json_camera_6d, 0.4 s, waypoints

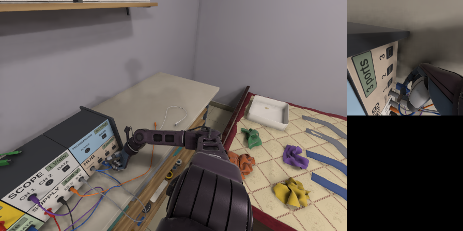R -287 208 588, -87 33 -37, -1 74 67, 0, tips 15 29 91, 16 45 92, 6 38 53, -9 36 47, -18 35 43. Base. Head -66 39. Camera 1374, 0 -78 -63
{"arm": {"position": [-0.287, 0.208, 0.588], "rotation": [-0.496, -0.591, 0.637, -0.014, 0.738, 0.674], "gripper": 0.000, "thumb": [0.015, 0.029, 0.091], "index": [0.016, 0.045, 0.092], "middle": [0.006, 0.038, 0.053], "ring": [-0.009, 0.036, 0.047], "little": [-0.018, 0.035, 0.043]}, "base": [0.000, 0.000, 0.000], "head": [-1.159, 0.681]}

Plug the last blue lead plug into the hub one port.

{"arm": {"position": [-0.293, 0.207, 0.591], "rotation": [-0.495, -0.589, 0.639, -0.012, 0.739, 0.673], "gripper": 0.000, "thumb": [0.018, 0.048, 0.079], "index": [0.020, 0.027, 0.078], "middle": [0.006, 0.038, 0.053], "ring": [-0.009, 0.036, 0.046], "little": [-0.018, 0.034, 0.044]}, "base": [0.000, 0.000, 0.000], "head": [-1.156, 0.682]}
